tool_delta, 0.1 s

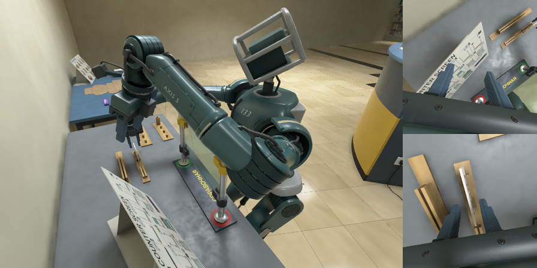R -364 626 916, 2 100 0, 89 -2 45, 34. L -185 262 448, -36 92 15, 36 -1 93, 54. Base. Camera 721, 0 52 85, 100 0 0

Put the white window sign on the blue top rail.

R500497533500500500500 L500500500 B500500500
